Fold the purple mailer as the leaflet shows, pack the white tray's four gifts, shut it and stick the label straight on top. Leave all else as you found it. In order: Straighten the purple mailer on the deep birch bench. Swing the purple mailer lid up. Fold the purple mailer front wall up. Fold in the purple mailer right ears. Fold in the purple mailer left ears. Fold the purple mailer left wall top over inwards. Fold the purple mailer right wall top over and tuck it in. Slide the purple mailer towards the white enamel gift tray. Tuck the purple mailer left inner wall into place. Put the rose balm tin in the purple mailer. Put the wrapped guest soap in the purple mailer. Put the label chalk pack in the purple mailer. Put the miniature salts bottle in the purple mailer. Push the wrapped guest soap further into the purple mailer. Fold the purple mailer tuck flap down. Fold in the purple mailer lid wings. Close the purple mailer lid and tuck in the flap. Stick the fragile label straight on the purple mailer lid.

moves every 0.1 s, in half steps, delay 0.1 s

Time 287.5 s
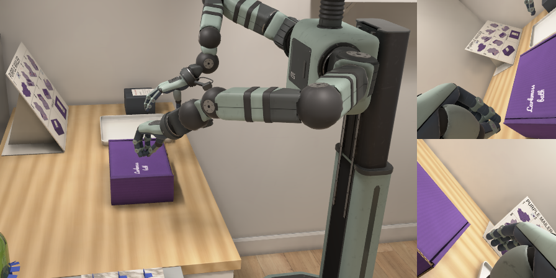C522 R473636649475597492405474481081t513490603i518589604m503590605r490591602e519562716 L471633558474595517579531447000t512464604i519457605m503458605r489457602e562580503

R498492619496498508500
R496492620496498508500
R496492626497498510500
R495492628495498511500
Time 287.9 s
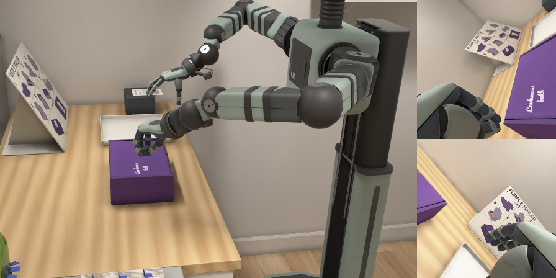C522 R473634675470595489407468481081t513490603i518589604m503590605r490591602e549581742 L471633558474595517579531447000t512464604i519457605m503458605r489457602e562580503

R496494633495500511500
R495494636497500510500
R495492636497498510500
R496492633497498510500
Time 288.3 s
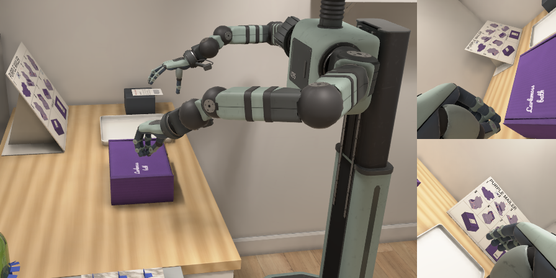C522 R471633703463592485410461482081t513490603i518589604m503590605r490591602e574598745 L471633558474595517579531447000t512464604i519457605m503458605r489457602e562580503

R496494633496498508500
R496494633496498508500
R496492633496500508500
R496492633497500510500
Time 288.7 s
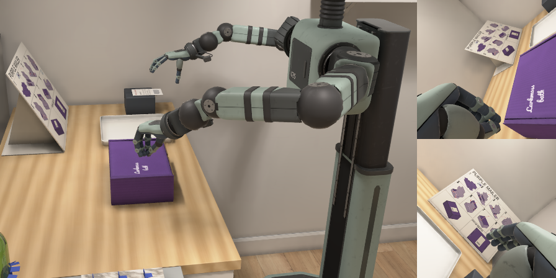C522 R470632732458589482413455482081t513490603i518589604m503590605r490591602e580600744 L471633558474595517579531447000t512464604i519457605m503458605r489457602e562580503

R497492632495498511500
R498492609496498508500
R500494556
hold
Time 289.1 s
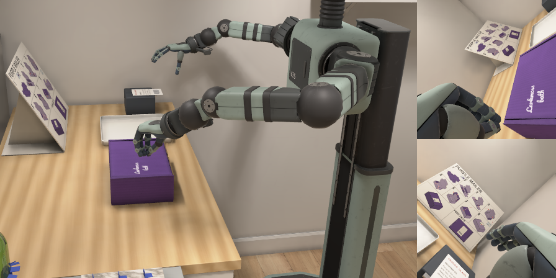C522 R469631753453586479415450482081t513490603i518589604m503590605r490591602e576597745 L471633558474595517579531447000t512464604i519457605m503458605r489457602e562580503

hold
hold
R502498499
hold
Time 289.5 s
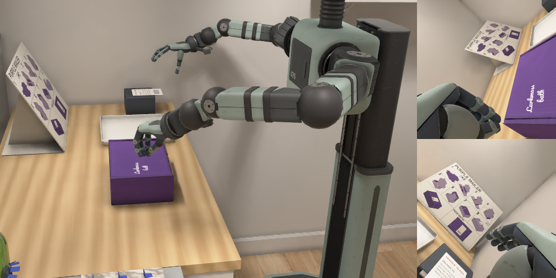C522 R469631753453586479415450482081t513490603i518589604m503590605r490591602e576597745 L471633558474595517579531447000t512464604i519457605m503458605r489457602e562580503

Rr500499501
Ri501500501m501500500r500485501
Rr500457491
Ri502500501m502500500r502446466
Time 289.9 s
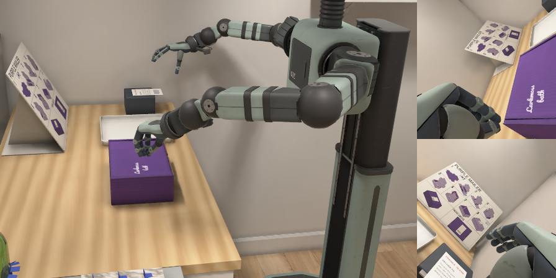C522 R469631753453586479415450482081t513490603i519590604m504590605r489572603e576597745 L471633558474595517579531447000t512464604i519457605m503458605r489457602e562580503

Rr502462457
Rr502485466
Rr501498483
Rr500500493
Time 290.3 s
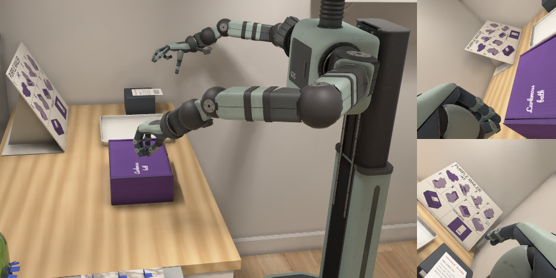C522 R469631753453586479415450482081t513490603i520587605m505590605r492533559e576597745 L471633558474595517579531447000t512464604i519457605m503458605r489457602e562580503

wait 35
Lt500498499
hold
hold
hold
hold
hold
hold
hold
hold
hold
hold
hold
hold
hold
hold
hold
hold
hold
hold
hold
hold
hold
hold
hold
hold
hold
hold
hold
hold
hold
hold
hold
Lt501497499
hold
hold
hold
hold
hold
hold
hold
hold
hold
R504500499t500502501i500499500m500499500
R506506501499500506500t499508501i500496500m500496500
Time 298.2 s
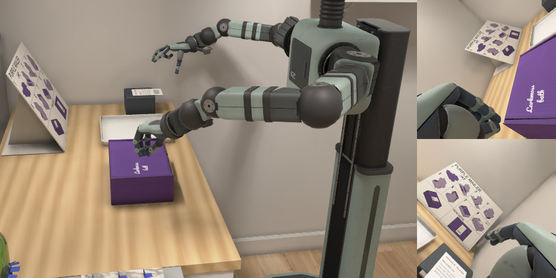C522 R469631753453586479415450482081t513490603i520587605m505590605r491534556e576597745 L471633558474595517579531447000t512464603i519457605m503458605r489457602e562580503

R508514501499500508500t499511501i500493500m500492500
R510516503498502511500t500511500i500493499m500490500
R511518502498500511500t500508500i500493499m500489500
R511518502498500511500i500493499m500489500
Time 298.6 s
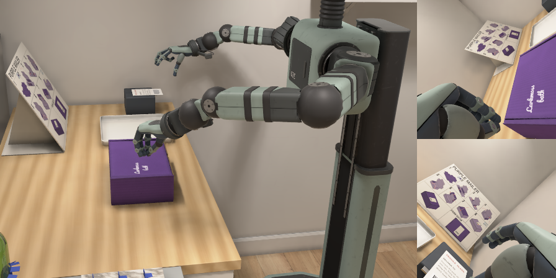C522 R470635754448582479419444483062t513503606i520577605m505579605r491534556e579600744 L471633558474595517579531447000t512464603i519457605m503458605r489457602e562580503

R510518500498500511500t500504499i500492500m500489500
R510518500497500510500t500507500i500490500m500489500
R510518503497500510500t500510500i500489500m500489500
R510516503498500511500t500510500i500489500m500489500
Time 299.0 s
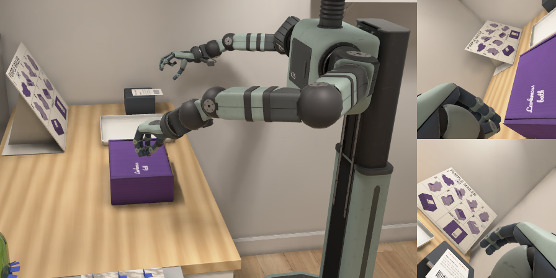C522 R472639754441577477424437484040t512511605i520564605m505564605r491534556e581604743 L471633558474595517579531447000t512464603i519457605m503458605r489457602e562580503

R510516503498500511500t500510500i500495500m500495500
R511518502500500510500t500508500i500495500m500496500
R510520500499500508500t501507499i500495499m500495499r500500499
R502528499499500506500t500500499i500499500m500499500r500500499e493526490
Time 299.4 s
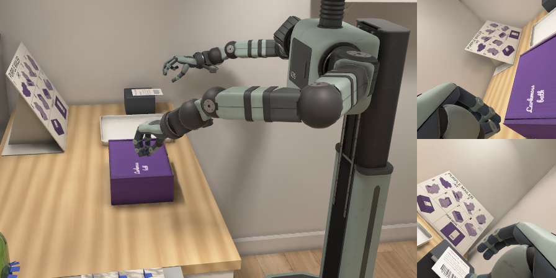C522 R473643755436573476428432485026t513520605i520558605m505558605r491534556e582608742 L471633558474595517579531447000t512464603i519457605m503458605r489457602e562580503

R496534498500500503500t500501500i500499500m500499500r501500500
R493540497t500509498i500497499m500497499r500500499
R492540496t500500501i500500501m501500500r500500501
R488532496t500499500i500501500m500501500
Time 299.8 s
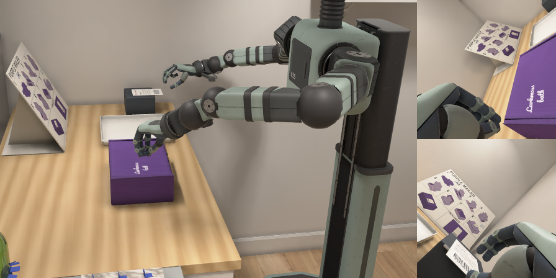C522 R471651754435572476429432485018t513525604i520556605m505556605r492534555e579613740 L471633558474595517579531447000t512464603i519457605m503458605r489457602e562580503

R482524495r500500501
R479512495t500499500 Lt500498499
R478504493
R477502492
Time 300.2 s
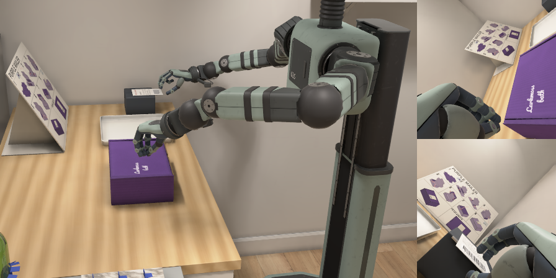C522 R467655754435573476429432485024t513521604i520557605m505558605r492534556e573614740 L471633558474595517579531447000t512464603i519457605m503458605r489457602e562580503

R478500493 Lm500501500
R488498496
hold
R502498499
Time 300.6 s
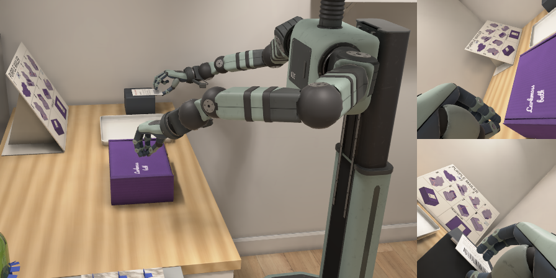C522 R463656753436573476429432485024t513521604i520557605m505558605r492534556e570614739 L471633558474595517579531447000t512464603i519457605m503458605r489457602e562580503

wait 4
R503496498
Li499503499
hold
R503498498
hold
hold
